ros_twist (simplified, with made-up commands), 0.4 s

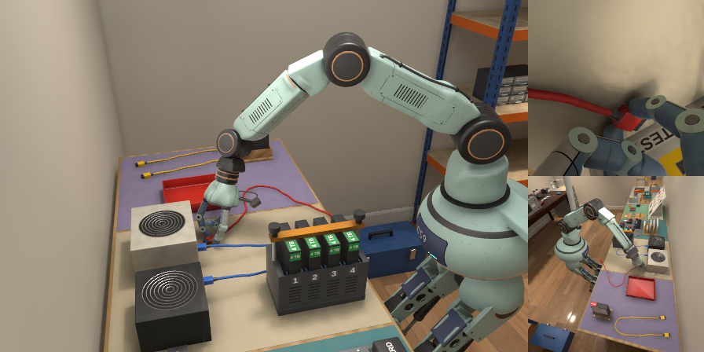R 616 -110 11, 32 27 -91, 69 59 42, 26, tips 0 29 103, 19 11 147, -11 4 142. Base. Camera 688 898 757, -18 -85 -49, -98 22 -2

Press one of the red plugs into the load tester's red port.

twist: {linear: {x: 0.000, y: 0.000, z: 0.000}, angular: {x: 0.00, y: 0.00, z: 0.00}}
gripper: {position: 0.035}
thumb: {thumb_x: 0.000, thumb_y: 0.000, thumb_z: 0.002}
index: {index_x: 0.037, index_y: 0.024, index_z: 0.012}
middle: {middle_x: -0.034, middle_y: 0.004, middle_z: -0.001}
cmd_vel: {linear: {x: 0.000, y: 0.000}, angular: {z: 0.000}}
